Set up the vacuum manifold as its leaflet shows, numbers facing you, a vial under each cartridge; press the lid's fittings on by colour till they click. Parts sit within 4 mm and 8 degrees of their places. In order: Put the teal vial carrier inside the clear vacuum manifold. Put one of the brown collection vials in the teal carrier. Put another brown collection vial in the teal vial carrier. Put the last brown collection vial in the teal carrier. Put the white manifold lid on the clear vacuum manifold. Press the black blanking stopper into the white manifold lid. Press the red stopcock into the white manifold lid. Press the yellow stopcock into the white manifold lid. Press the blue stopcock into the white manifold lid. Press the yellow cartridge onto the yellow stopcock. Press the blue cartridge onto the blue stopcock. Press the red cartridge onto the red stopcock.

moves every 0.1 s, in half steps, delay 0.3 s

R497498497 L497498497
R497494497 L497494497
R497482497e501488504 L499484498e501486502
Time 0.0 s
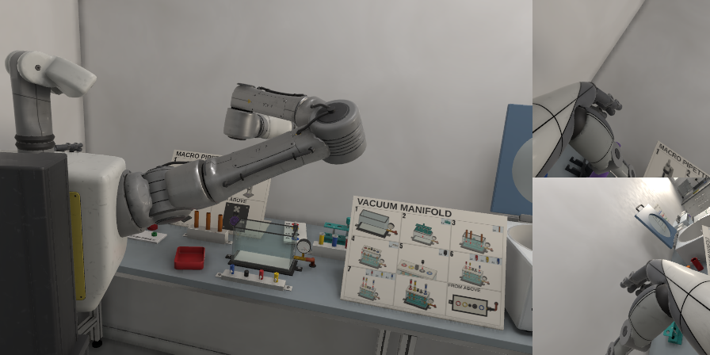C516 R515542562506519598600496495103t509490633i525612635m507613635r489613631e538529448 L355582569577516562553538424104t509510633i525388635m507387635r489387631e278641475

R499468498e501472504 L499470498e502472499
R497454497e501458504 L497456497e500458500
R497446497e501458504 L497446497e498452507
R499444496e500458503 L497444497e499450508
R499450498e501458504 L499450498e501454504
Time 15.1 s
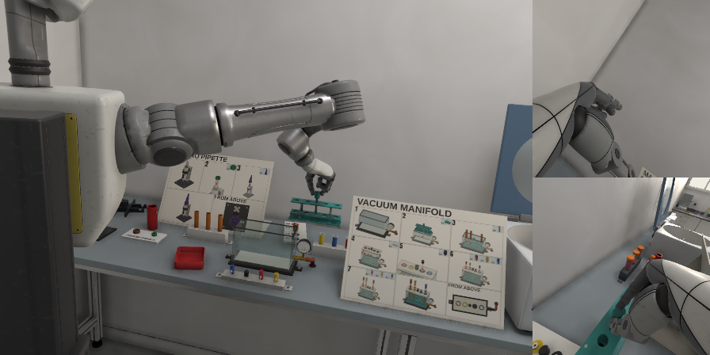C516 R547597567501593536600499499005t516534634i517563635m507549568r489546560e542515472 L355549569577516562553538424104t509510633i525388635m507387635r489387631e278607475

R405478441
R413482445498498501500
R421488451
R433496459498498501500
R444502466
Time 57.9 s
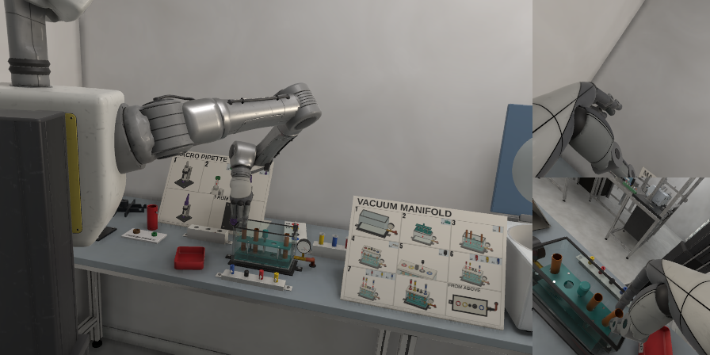C516 R491624548505600504499504400004t516535634i517563635m507547576r489545567e522525514 L355549569577516562553538424104t509510633i525388635m507387635r489387631e278607475

hold
Rt500502500i500499500
Rt500499500i500499500
Ri500501500
hold
Rt500499500i500502500
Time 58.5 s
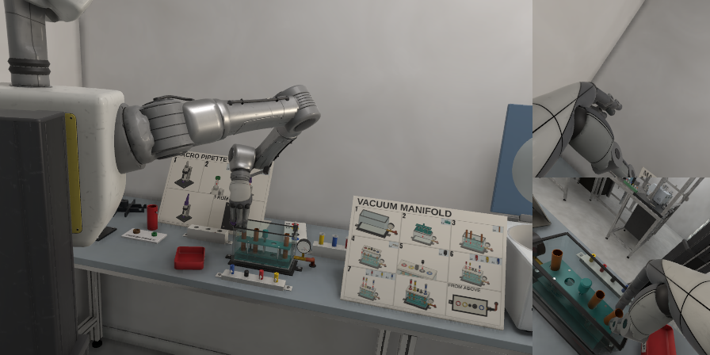C516 R491625548505600504499504400005t516535634i517564636m507547576r489545567e522525514 L355549569577516562553538424104t509510633i525388635m507387635r489387631e278607475

Rt500499500
Rt499497500i499504500
Ri499505500m500500502r500499502
Rt500499500r500499503
Ri499505500m500500502
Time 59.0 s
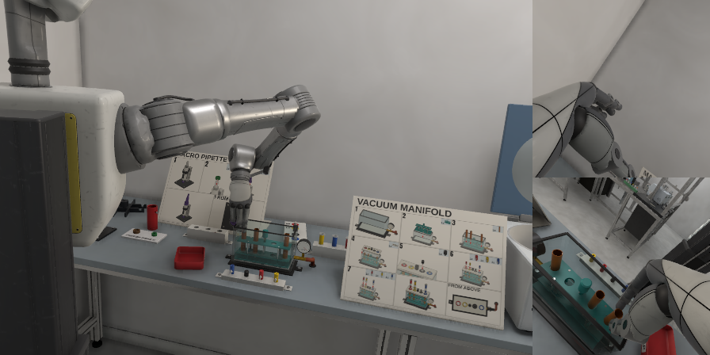C516 R491625548505600504499504400008t516532634i517566635m507547576r489545567e522525514 L355549569577516562553538424104t509510633i525388635m507387635r489387631e278607475

R499488496m500500502
R499472496i499506501
R500456500502496499500
R506444508499490496500i500503501
R518450522498480491500i500499500r500500501e485474513
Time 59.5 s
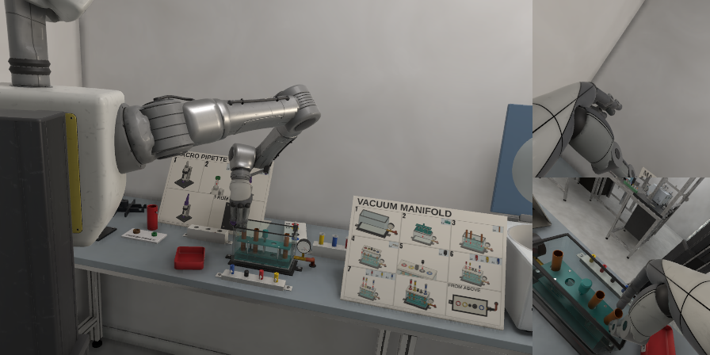C516 R491623548505600504499504400011t515531634i516569635m507548579r489544570e522524514 L355549569577516562553538424104t509510633i525388635m507387635r489387631e278607475

R532470539500472487500m500500501e473484527
R539490551500466484500r500500501e468496534
R544500554502464483500r500500501e468502534
R546504553504464483500e470498530
R545506551504464483500e470502530
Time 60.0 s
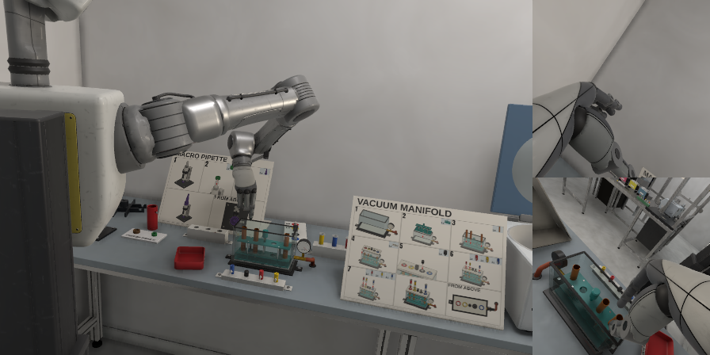C516 R497614555512599506518503402011t515531634i516571636m507547580r489544570e519519516 L355549569577516562553538424104t509510633i525388635m507387635r489387631e278607475

R545508551506462482500
R545510551507462484500
R545512551509462485500
R545514548509464485500
R545516549510464484500
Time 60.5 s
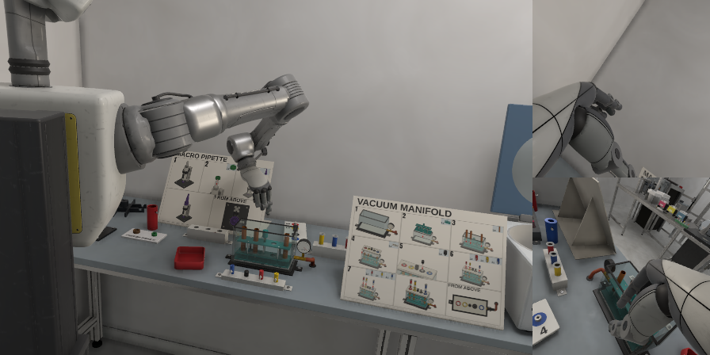C516 R510616570521597515548502412011t515531634i516571636m507547580r489544571e514519522 L355549569577516562553538424104t509510633i525388635m507387635r489387631e278607475

R545518549511462485500
R545520549511462488500
R546520547511462488500
R546520547514464489500
R545522549515464490500
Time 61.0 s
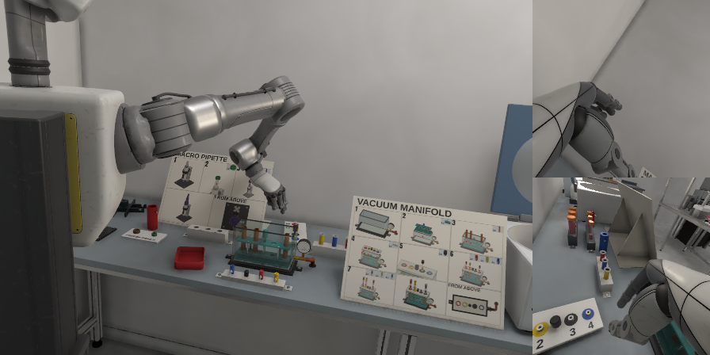C516 R522620583525592529574502432011t515531634i516571636m507547580r489544571e512521524 L355549569577516562553538424104t509510633i525388635m507387635r489387631e278607475

R545526546515462490500
R544528544514462491500
R541530541514466491500
R535530533513470494500
R525530524512474495500
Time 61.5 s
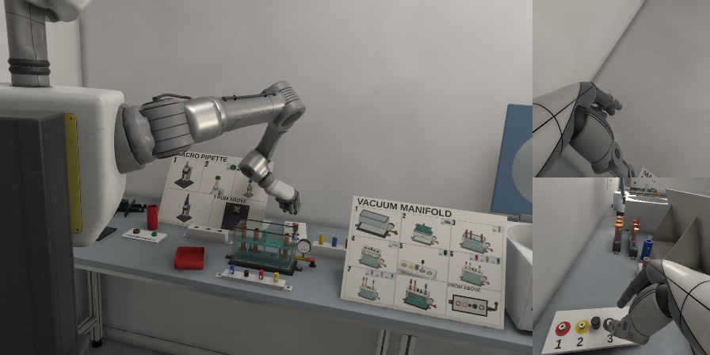C516 R533626597520586546591501459011t515531634i516571636m507547580r489544571e513525523 L355549569577516562553538424104t509510633i525388635m507387635r489387631e278607475

R515524511509482498500
R505518503506488498500
R502508499
R499502498
hold
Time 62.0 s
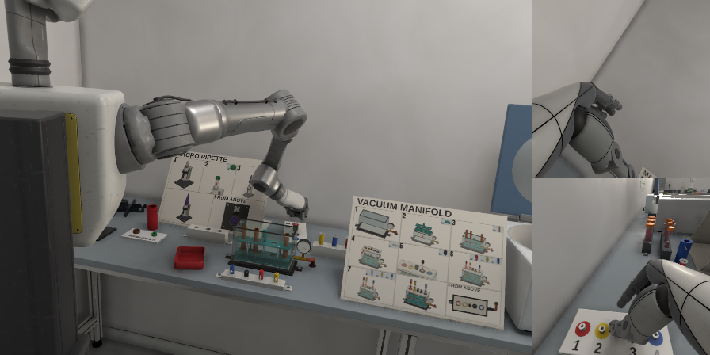C516 R539633603513582556597500477011t515531634i516571636m507547580r489544571e514530523 L355549569577516562553538424104t509510633i525388635m507387635r489387631e278607475

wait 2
R496496501
R490496503 B500499499
R484496506500498500500 B499497497
R476498509e481502515 B499495495
R470498511500496500500 B498493494
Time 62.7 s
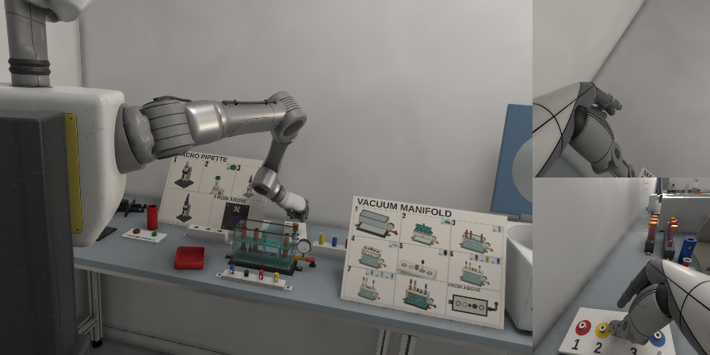C516 R539634604513582556598500478011t515531634i516571636m507547580r489544571e514531523 L355549569577516562553538424104t509510633i525388635m507387635r489387631e279607475

R463498515 B498491492
R456498519500496500500 B498490491
R448498523501496502500 B497489489
R444498524500496500500 B497488488
R439496527502494499500 B497487487
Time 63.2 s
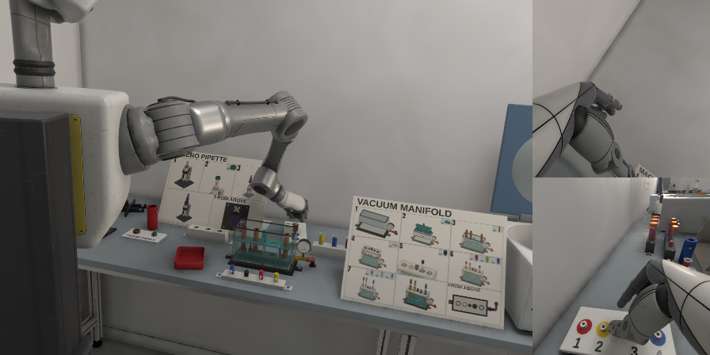C516 R539634604513582556598500478011t515531634i516571636m507547580r489544571e516531524 L361549570578516560551538423104t509510633i525388635m507387635r489387631e283607477

R435496529501494499500 B497486486
R431498531500494500500 B496484485
R428498531500494500500 B496483485
R427498533500494500500 B496483485
R424498534500494500500 B495484484
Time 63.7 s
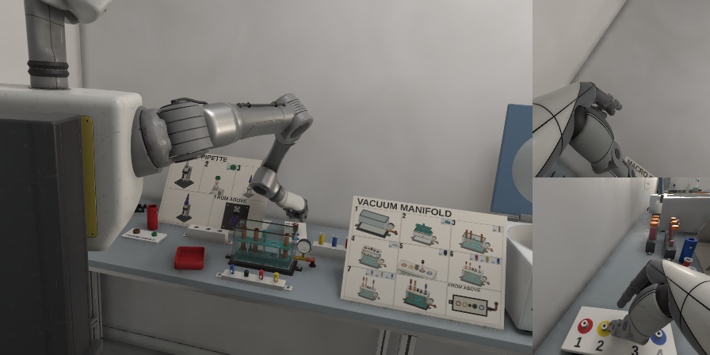C516 R538634604513581557598499478011t515531634i516571636m507547580r489544571e520532523 L374549570581516556548537421104t509510633i525388635m507387635r489387631e293607481

R422496535501492501500 B495483483
R422496533500492500500 B496483483
R424496533500494500500 B496483484
R427500533500494500500 B496484485
R429498533503494500500e450514528 B496484485
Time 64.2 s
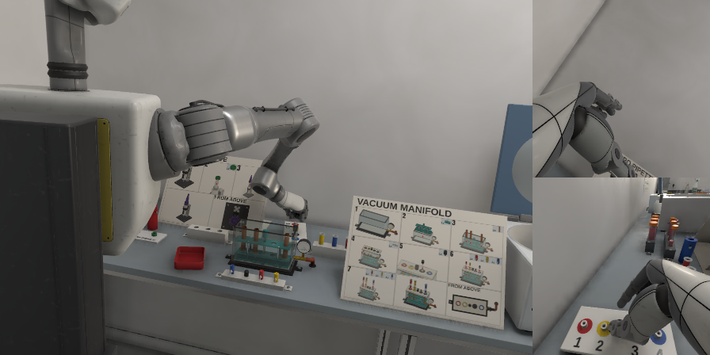C516 R539634604513581557598500478011t515531634i516571636m507547580r489544571e524535521 L391549569584516552543537418104t509510633i525388635m507387635r489387631e306607486

R434496529501494499500e449510527 B496485486
R435496528500494500500 B496486486
R439498524500494500500 B497487487
R444498523 B497488488
R451498522500496500500 B498489490
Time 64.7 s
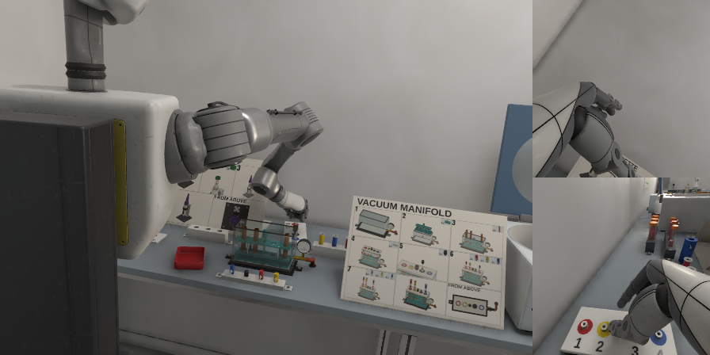C516 R539634604513581557598499478011t515531634i516571636m507547580r489544571e526537520 L408549568587516547539538416104t509510633i525388635m507387635r489387631e317607488

R460498517500496500500 B498491491
R466496514 B498492493
R471498510 B498494494
R479496507502498501500 B499495496
R489496504
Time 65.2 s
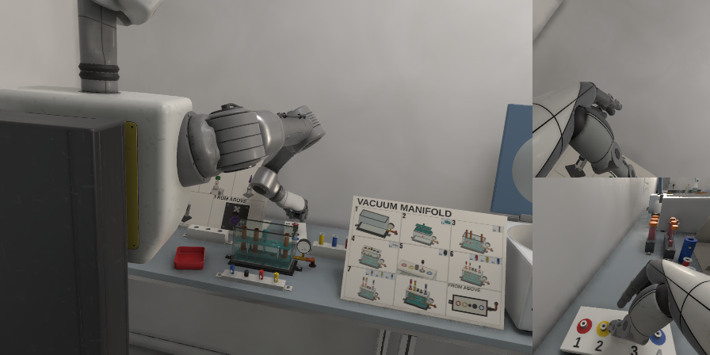C516 R539634604513582556598500478011t515531634i516571636m507547580r489544571e527539518 L419549567588516544536537414104t509510633i525388635m507387635r489387631e325607490

R494498501
hold
hold
hold
hold
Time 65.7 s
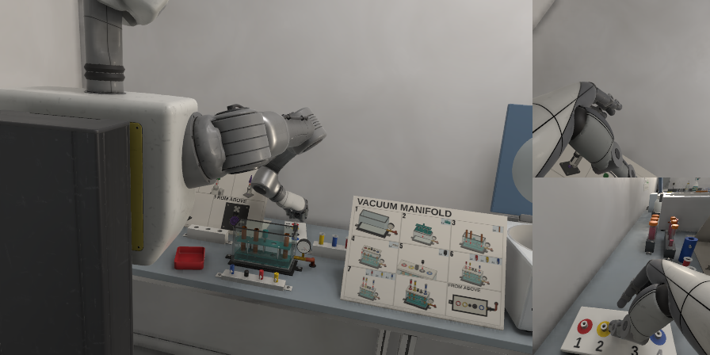C516 R539634604512581557598500478011t515531634i516571636m507547580r489544571e527540518 L422549566589516543535538414104t509510633i525388635m507387635r489387631e327607491

R500500497
R502514497t499496500i500503500
R504530495t499495500i500504500
R504540495
R502538497
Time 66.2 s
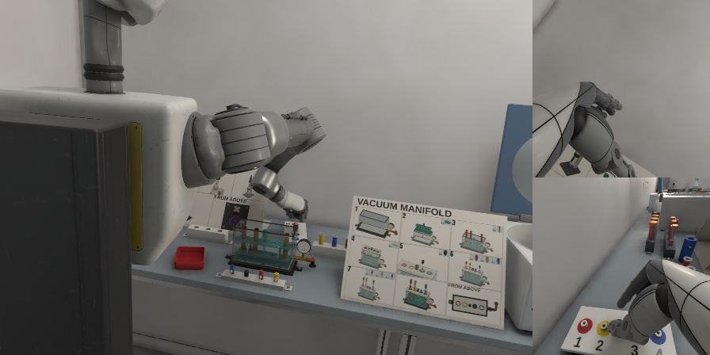C516 R538634604512581557598500478011t515531634i516571636m507547580r489544571e527541518 L422549566589516543535538414104t509510633i525388635m507387635r489387631e327607491

R501532496
R500522497
R500510497
R500504497
hold
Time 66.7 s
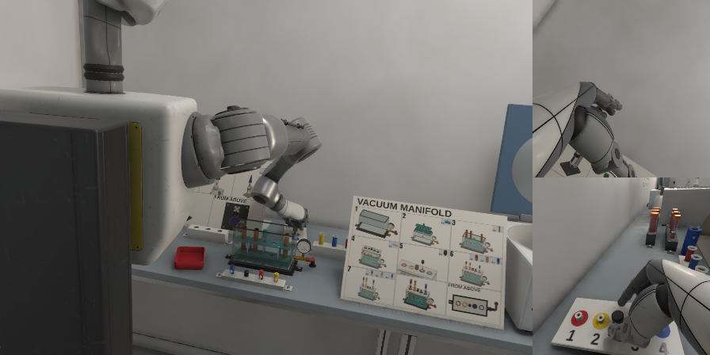C516 R539644603512581557598500478018t515526634i516574636m507548580r489544571e525548518 L422549566589516543535537414104t509510633i525388635m507387635r489387631e327607491

hold
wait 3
R501496496
hold
hold
R501498498
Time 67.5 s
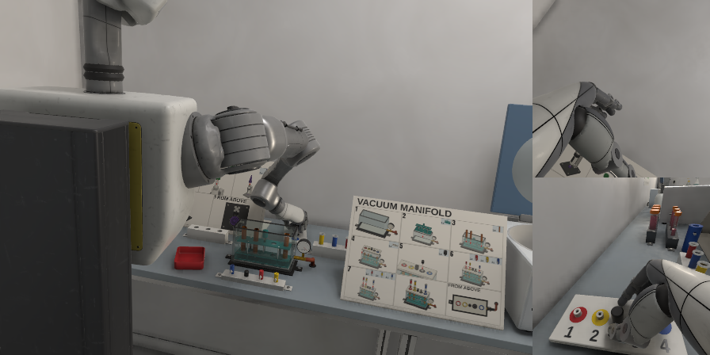C516 R539645603513581557598500478018t515526634i516574636m507548580r489544571e524549518 L422549566589516543535537414104t509510633i525388635m507387635r489387631e327607491

hold
Rt501504500i500497500
Rt501507500i500494500
R500500497
Rt501505500i500494500
Rt500500499i501494500
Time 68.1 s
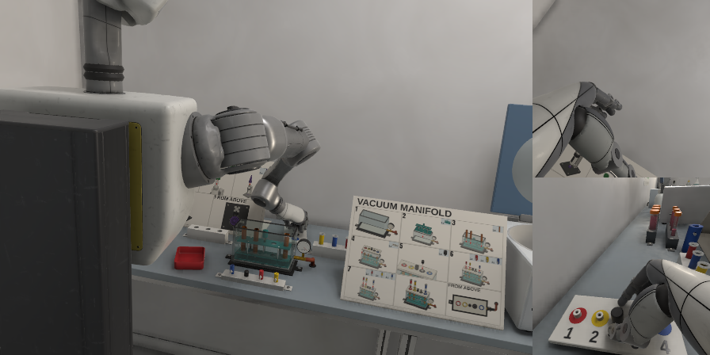C516 R539645603513581557598500478016t515528634i516573636m507548580r489544571e525549518 L422549566589516543535537414104t509510633i525388635m507387635r489387631e327607491

Rt500499500i501494500
Rt500501500i500497500
Rt501507499i501493498m500499499r500500499
Rt502514496i502489495m500500496r500500497
Rt502518495i503485494
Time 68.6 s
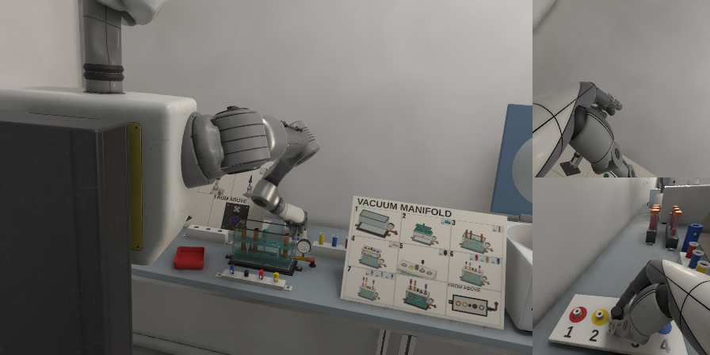C516 R539645603513581557598500478009t515531634i517565636m507548580r489544571e524549518 L422549566589516543535538414104t509510633i525388635m507387635r489387631e327607491

R498494499t501517495m500500496r500500497
R500480497t501516496i502484495m500500497r500500497
R500462497t501516495m500500497r500500497
R501440496500498500500t501515495m500500497r500500497
R501422493498494499500t501516495m500500497r500501497
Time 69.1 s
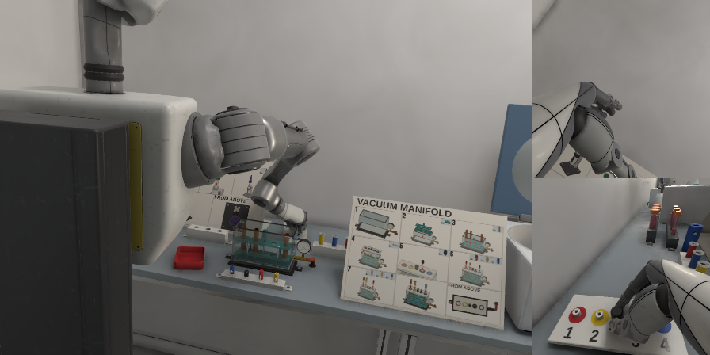C516 R539644604512581557598500478006t516534634i518565635m507547575r489544567e525548518 L422549566589516543535537414104t509510633i525388635m507387635r489387631e327607491

R505416481500482500500t501516495m500500497r500501497
R509422466500470500500t501516495m500500497r500501497
R510432447500462500500t501516495m500500497
R508440438500460500500t501516495m500501497r500501498
R503446431500460500500t501516495
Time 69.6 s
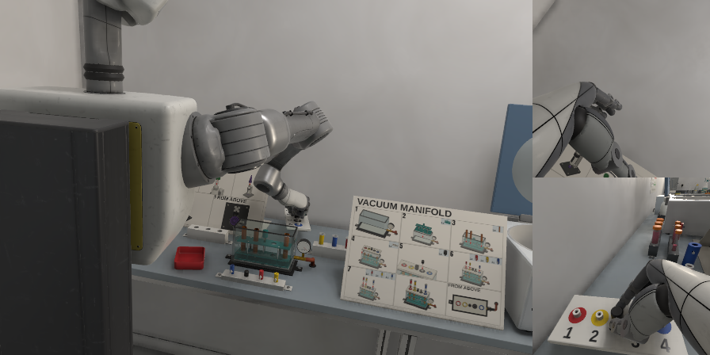C516 R540627600506581558599500490006t516534634i517564636m507548571r489545562e535531514 L422549566589516543535537414104t509510633i525388635m507387635r489387631e327607491

R498452428499460502500t501516495r500502499
R491456427499460502500t501516495
R486458426500460500500t501516495e550448435
R481460427500460500500t501516495
R476464426500460500500t501516495
